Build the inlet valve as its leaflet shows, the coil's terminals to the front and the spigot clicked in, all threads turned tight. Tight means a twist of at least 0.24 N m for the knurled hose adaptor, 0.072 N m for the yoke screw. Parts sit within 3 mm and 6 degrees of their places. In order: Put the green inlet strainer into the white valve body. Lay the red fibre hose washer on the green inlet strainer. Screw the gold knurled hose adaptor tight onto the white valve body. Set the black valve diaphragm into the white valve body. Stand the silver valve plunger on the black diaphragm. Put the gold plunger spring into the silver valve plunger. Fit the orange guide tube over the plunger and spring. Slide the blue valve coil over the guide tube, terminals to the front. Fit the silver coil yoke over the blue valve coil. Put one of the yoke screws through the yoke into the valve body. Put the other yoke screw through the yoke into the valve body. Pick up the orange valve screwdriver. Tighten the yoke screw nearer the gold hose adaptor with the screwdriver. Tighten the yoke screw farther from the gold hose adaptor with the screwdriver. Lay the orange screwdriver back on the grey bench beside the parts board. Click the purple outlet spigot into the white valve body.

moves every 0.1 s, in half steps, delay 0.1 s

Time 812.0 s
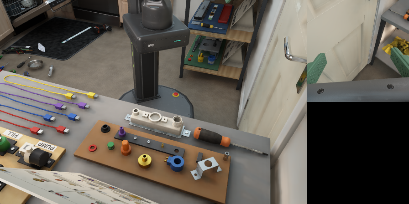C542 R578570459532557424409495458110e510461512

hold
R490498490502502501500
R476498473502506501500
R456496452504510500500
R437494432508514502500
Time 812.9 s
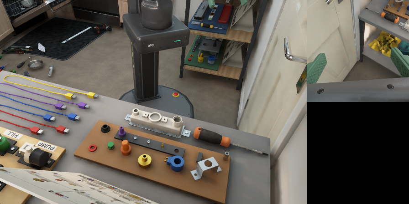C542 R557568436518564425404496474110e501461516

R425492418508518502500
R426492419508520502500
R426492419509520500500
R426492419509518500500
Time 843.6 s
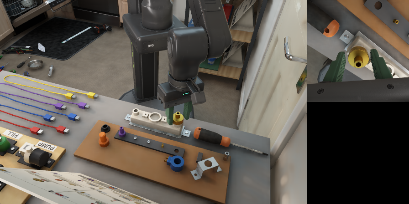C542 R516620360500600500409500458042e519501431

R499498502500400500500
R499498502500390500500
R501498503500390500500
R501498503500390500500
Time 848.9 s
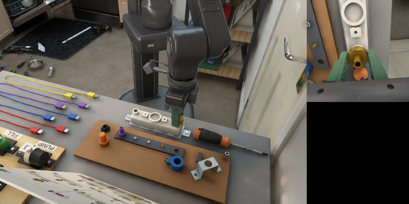C542 R516620360500600500554500584033e519501431

R502498501500610500500
R502498501500610500500
R502498501500612500500
R500498500500612500500
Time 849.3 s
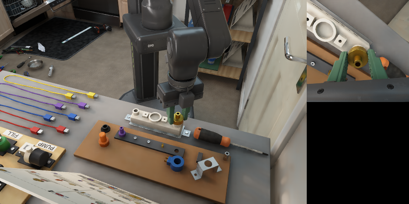C542 R516620360500600500599500516033e519501431

R500498500500612500500
R500498500500610500500
R500498500500610500500
R500498500500612500500
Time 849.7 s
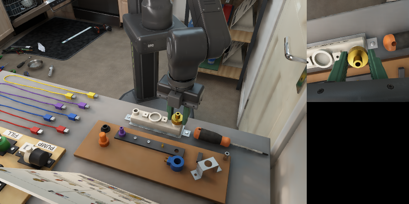C542 R516620360500600501578500438033e519501430

R500498500500612500500
R500498500499610502500
R500498500500610500500
R500498500500612500500
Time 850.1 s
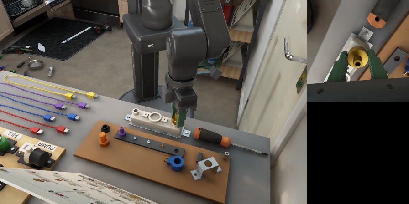C542 R516620360500600500507500400033e519501431

R500498500500612500500
R500498500500610500500
R499498502500610500500
R499498502500604500500
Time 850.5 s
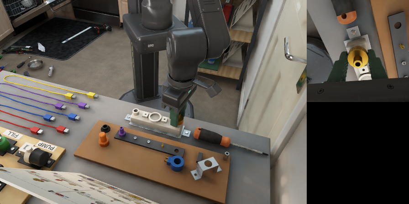C542 R516620360501600500430500428033e519501431

R499498502500566500500
hold
R501498503500504500500
hold
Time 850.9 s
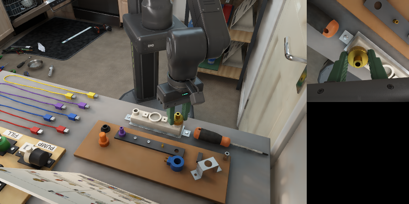C542 R516620360500600500408500461033e519501431

hold
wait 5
R501498503500500500510
R501498503500500500509
hold
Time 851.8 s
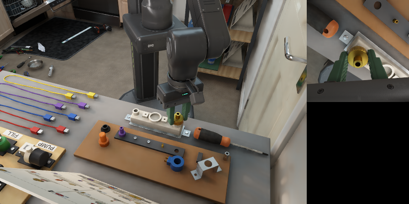C542 R516620360500600500408500461042e519501431

hold
R501498503500474500500
R501498503500430500500
R499498502500400500500
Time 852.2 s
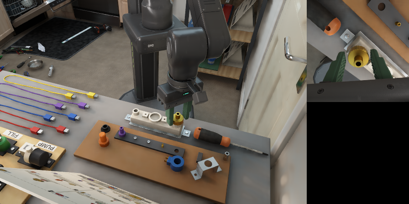C542 R516620361500600500420500440042e519501431

R500498500500390500500
R500498500500390500500
R501498503500390500500
R501498503500388500500
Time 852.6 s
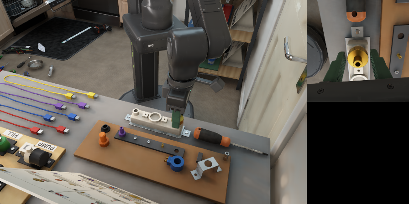C542 R516620360500600500490500401042e519501431

R501498503500388500500
R499498502500390500500
R499498502500390500500
R499498502501390498500
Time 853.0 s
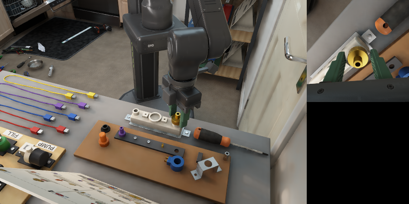C542 R516620360500600500567500426042e519501431

R501500503501388498500
R501500503500388500500
R501498503500390500500
R500498500500390500500
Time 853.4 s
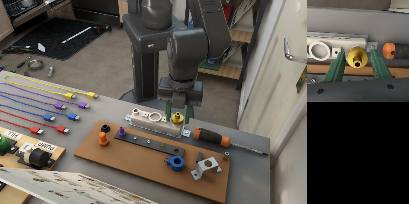C542 R516620361500600501600500500042e519501431

R500498500498388499500
R499498502498388499500
R499498502500390500500
R501498503500390500500
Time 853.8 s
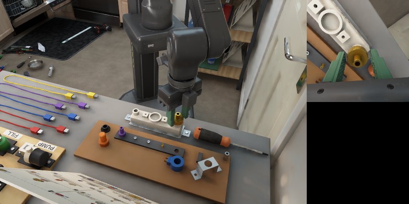C542 R516620360500600500567500574042e519501431

R501498503500390500500
R499498502500388500500
R500498500500388500500
R502498501498390499500
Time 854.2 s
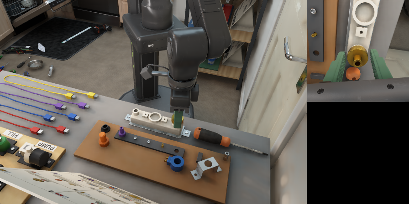C542 R516620360500600501490499599042e519501431

R501498503498390499500
R501498503500390500500
R499500502500388500500
R499500502498388499500
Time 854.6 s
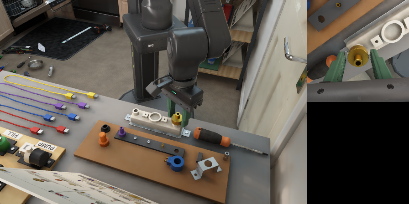C542 R516620360500600500426500568042e519501431

R499498502498390499500
R501496503500414500500
R501498503500458500500
hold
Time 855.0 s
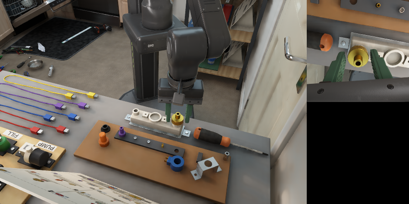C542 R516620360500600500400500503042e519501431

hold
R500498500500500500460
R500498500500500500460
R501498503500500500460
hold
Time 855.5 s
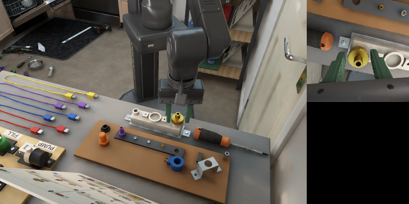C542 R516620360500600500400500503042e519501431

R501498503499500502461
hold
hold
hold
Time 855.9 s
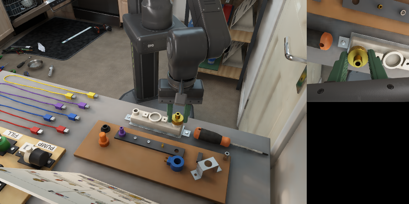C542 R516620360500600500400500503033e519501431

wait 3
R502498501500548500500
R502498501500594500500
R502498501500610500500
R502498501500612500500
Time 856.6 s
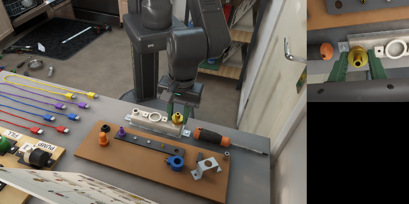C542 R516620360500600500411500545033e519501431

R502498501500612500500
R501498503500612500500
R501498503500612500500
R501498503500612500500
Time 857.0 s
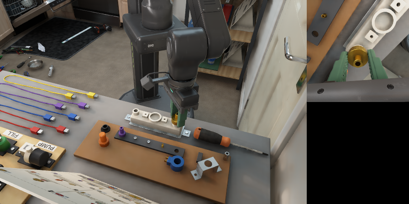C542 R516620360500600500484500599033e519501431

R501498503500612500500
R501498503500612500500
R501498503500610500500
R501498503500610500500
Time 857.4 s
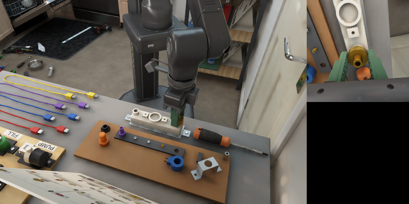C542 R516621360500600500563500578033e519501431

R501498503500612500500
R501498503502612501500
R501498503500610500500
R501498503500610500500
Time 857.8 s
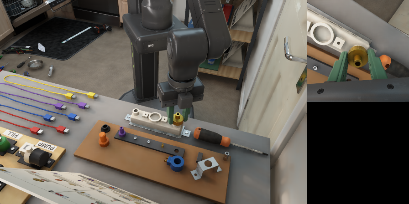C542 R516621360500600500600500506033e519501431

R501498503500612500500
R501498503500612500500
R501498503500610500500
R501498503500610500500
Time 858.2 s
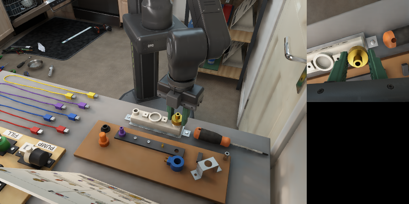C542 R516621360500600500572500430033e519501431

R501498503500612500500
R501498503500612500500
R502498501500610500500
R502498501500610500500
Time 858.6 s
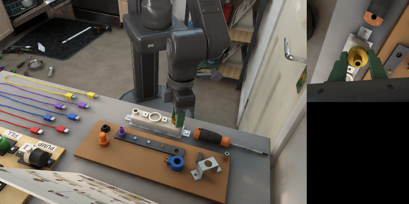C542 R516621360500600500496500400033e519501430

R502498501500612500500
R502498501500612500500
R502498501500610500500
R502498501500602500500
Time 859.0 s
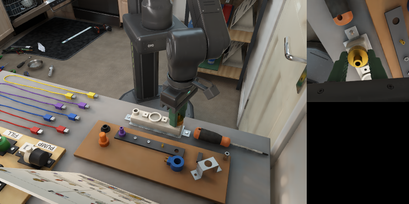C542 R516621360500600500423500436033e519501430

R502498501500566500500
hold
hold
hold
